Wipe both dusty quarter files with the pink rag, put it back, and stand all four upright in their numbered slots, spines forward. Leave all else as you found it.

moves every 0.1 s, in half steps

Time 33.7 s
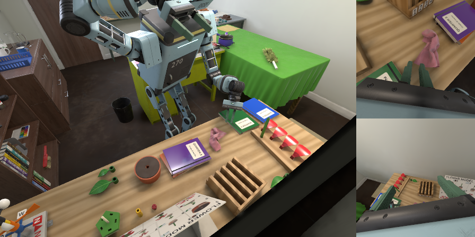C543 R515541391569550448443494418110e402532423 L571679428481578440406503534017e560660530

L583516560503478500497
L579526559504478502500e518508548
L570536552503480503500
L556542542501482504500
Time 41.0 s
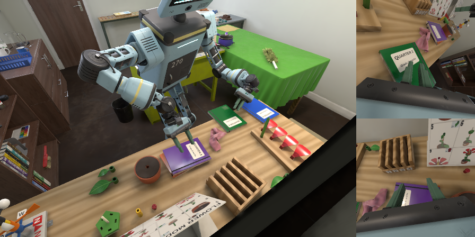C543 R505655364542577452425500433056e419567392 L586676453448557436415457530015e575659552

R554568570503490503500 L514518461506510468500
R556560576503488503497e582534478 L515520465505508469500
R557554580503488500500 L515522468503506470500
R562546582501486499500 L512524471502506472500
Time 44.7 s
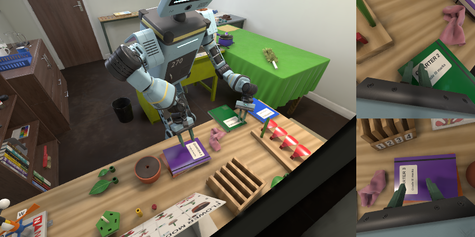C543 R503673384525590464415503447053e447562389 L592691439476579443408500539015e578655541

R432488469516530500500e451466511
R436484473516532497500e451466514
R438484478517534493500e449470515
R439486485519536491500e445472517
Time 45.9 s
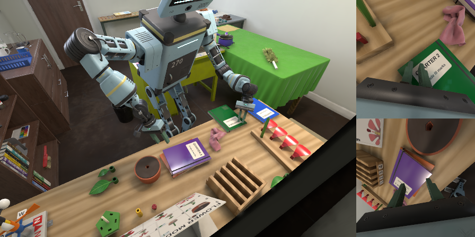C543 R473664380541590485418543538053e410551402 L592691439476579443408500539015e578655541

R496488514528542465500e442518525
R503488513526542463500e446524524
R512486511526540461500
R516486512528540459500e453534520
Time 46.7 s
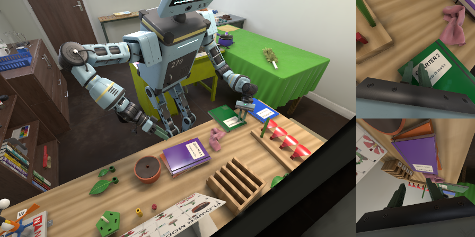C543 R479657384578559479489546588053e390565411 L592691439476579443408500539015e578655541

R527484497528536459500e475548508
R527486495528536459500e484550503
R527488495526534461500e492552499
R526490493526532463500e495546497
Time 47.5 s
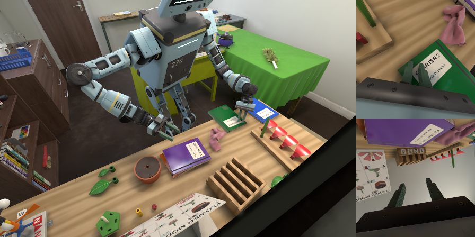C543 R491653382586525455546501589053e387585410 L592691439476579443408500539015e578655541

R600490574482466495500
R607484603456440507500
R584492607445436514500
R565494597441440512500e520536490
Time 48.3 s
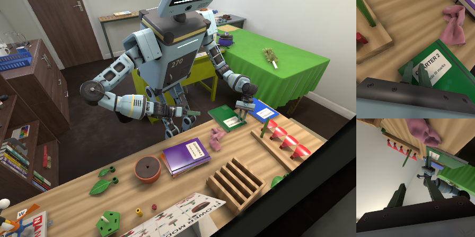C543 R520650418596525511474570567053e398603404 L592691439476579443408500539015e578655541

R520508547439464501500e510538505
R516508536441468499500e508534506
R514510525442472498500e505536509
R509510513442476498500e502534511
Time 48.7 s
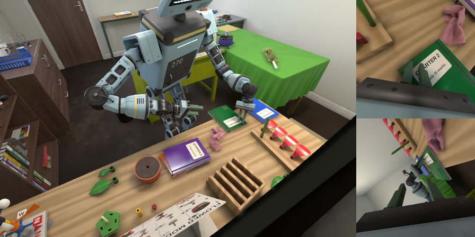C543 R523652425593532521464590523053e399611405 L592691439476579443408500539015e578655541

R505512503443480499500e501532513
R503512495445484501500e499528514
R502514487446486502500e499530517
R501512480449488503500e497530518
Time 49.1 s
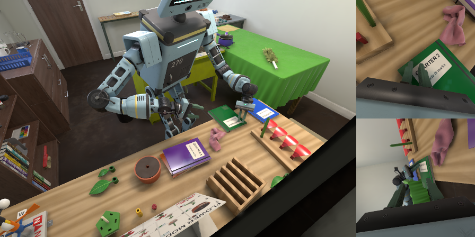C543 R524655424590541517462590480053e399618408 L592691439476579443408500539015e578655541

R499512474453492504500e495528518
R495512470454494506500e493524519
R492512467457496506500e492522521
R489512464460498506500e492520521
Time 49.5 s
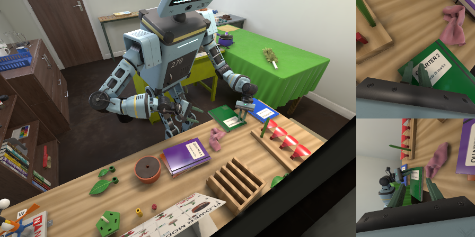C543 R522657417587549506460577449053e398623412 L592691439476579443408500539015e578655541

R488512462463500509500e492520518
R487508461465500509500e492518518
R485508462468500509500e492518521
R484508464471502510500e492516518
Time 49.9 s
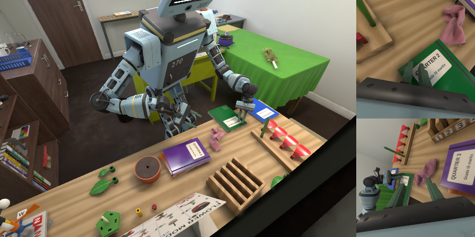C543 R519659409583555493456558432053e397626416 L592691439476579443408500539015e578655541

R482506465473502508500e493514517
R482506468475502508500e492512515
R485504471481502509500e493508514
R485504474484502509500e495508512
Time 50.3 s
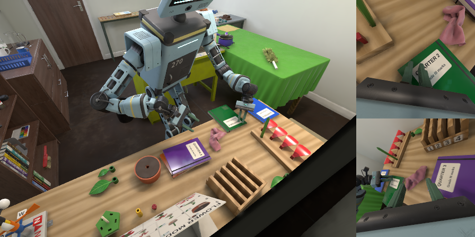C543 R515660402579558483452543424053e395629419 L592691439476579443408500539015e578655541

R486504478485502508500e495508512
R488504481487502506500e495506510
R491502484490502504500e498504507
R492504488493502504500e497504505
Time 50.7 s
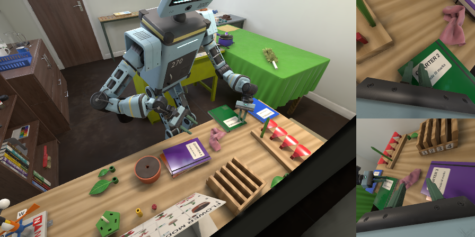C543 R512661399577560477449534421053e394630421 L592691439476579443408500539015e578655541

R496502493
hold
hold
R501502501499500501500
R511506506497500505500
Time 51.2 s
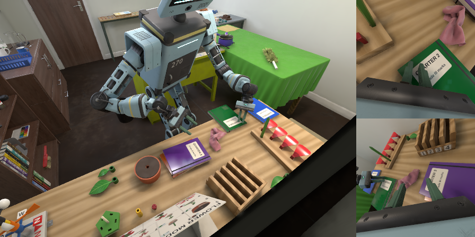C543 R512661398576560475448533421053e394630422 L592691439476579443408500539015e578655541

R525512513495498510500
R547522523492496515500
R566532532487494522500e595576499
R577536539483492526500e616580504
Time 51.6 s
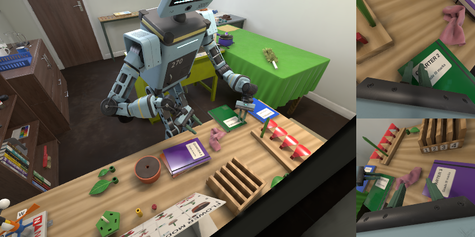C543 R521666403569567473447522418053e407641421 L592691439476579443408500539015e578655541

R578538540484492527500e621568507
R576544534486494526500
R571550526487494522500
R560562511491496514500
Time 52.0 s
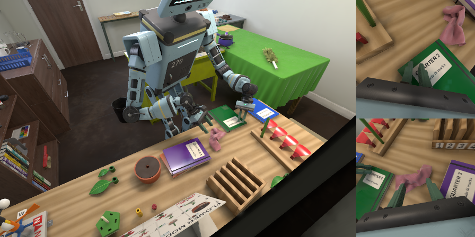C543 R538675410557576469450503414053e432653422 L592691439476579443408500539015e578655541

R546568494497498505500
R530564489
R520556490500500500500
R513544491e508510515
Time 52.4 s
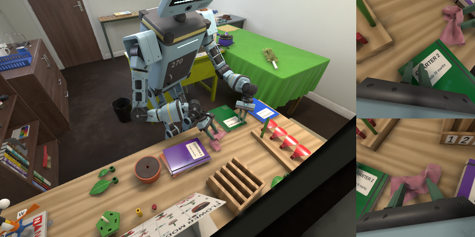C543 R545689408555577468450500413053e439656425 L592691439476579443408500540015e578655541

R507534493500500500490
R504522496500500500490
R501510499500500500490
R500506500500500500490
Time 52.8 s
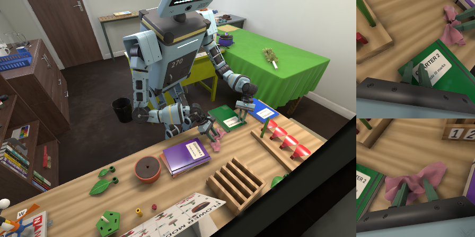C543 R547694407555577468450499413040e440657426 L592691439476579443408500539015e578655541

R500506500500500500490
R500502500501500499490
R500498500501500499490
R501496499500500500490
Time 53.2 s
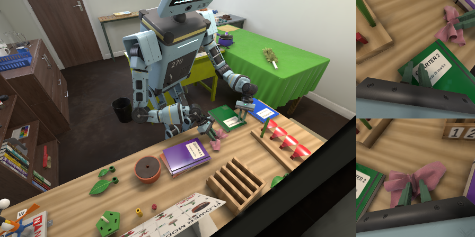C543 R546694407556577468450500413020e439657426 L592691439476579443408500539015e578655541

R501496499500500500490
R503496500500500500493
R500498500500500500495
R500500500
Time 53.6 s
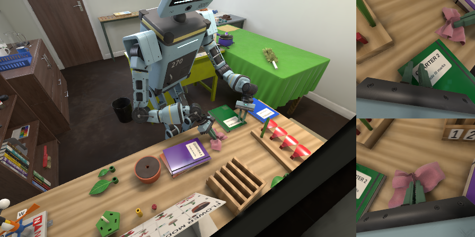C543 R547693407556577468450500413004e439657426 L592691439476579443408500539015e578655541

hold
hold
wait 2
R504486504500498500500
R508470515501494501500
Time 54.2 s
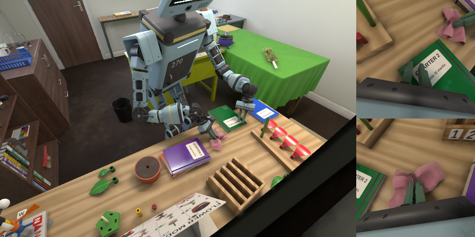C543 R547692408556577468451500413004e439657426 L592691439476579443408500539015e578655541

R520460538503486500500
R534458563503480500500
R543464579501478499500e542508511
R547474586501478499500e547512520
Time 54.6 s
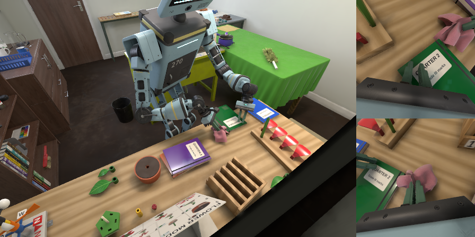C543 R553684420560577477463501407004e445656425 L592691439476579443408500539015e578655541

R547484589503478500500e551510522
R547490589503478500500e554508522
R548496591500480500500e555508526
R548500591500480500500e555508529
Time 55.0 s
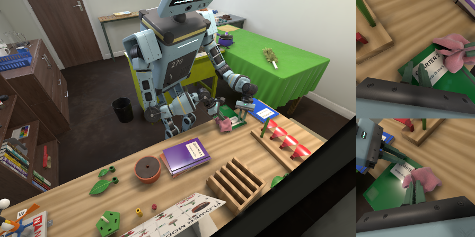C543 R564681439563577487478502403004e457659430 L592691439476579443408500539015e578655541

R550504589500480500500e555504532
R550508589500480500500e555496520
R549512588499480499500e557488511
R546520582499482499500
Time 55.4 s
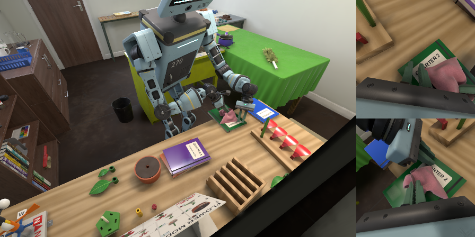C543 R575683458564577496492501400004e469658435 L592691439476579443408500539015e578655541

R540524569499484499500
R531526553497488500500
R521526532499492499500
R513524518500494500500e513496502
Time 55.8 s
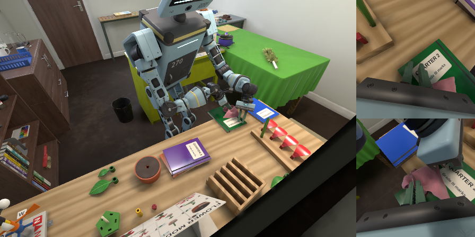C543 R582688470565576501501500400004e477658440 L592691439476579443408500540015e578655541

R505518509e507494493
hold
hold
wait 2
R499504501
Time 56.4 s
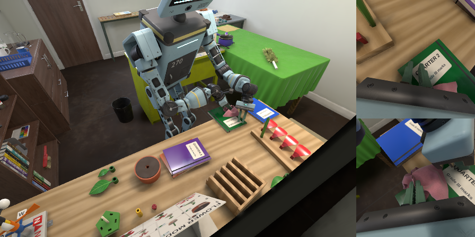C543 R583690471565576502503500400004e478657439 L592691439476579443408500539015e578655541

R487504522
R476502545501502501500
R471502555
R475504547
